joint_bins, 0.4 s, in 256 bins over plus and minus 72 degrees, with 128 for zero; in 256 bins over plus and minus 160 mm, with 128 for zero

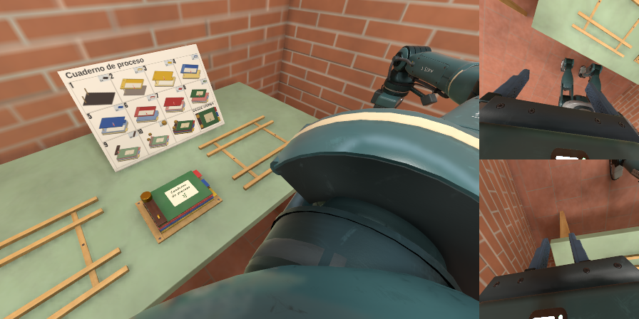R joints 83 117 -93 57 -83 84 -51, 55 -784 84, -1 0 -100, 17 99 0, 38. L joints -9 121 41 119 -48 98 -134, 304 285 322, 0 0 -100, 0 -100 0, 110. Torso joints 353. Base. Head -54 43. Camera 78 -66 466, 43 -59 -68, -81 -59 0

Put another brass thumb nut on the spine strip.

128 128 128 128 128 128 128 88 128 128 128 128 128 128 128 255 128 95 77 143 128 128
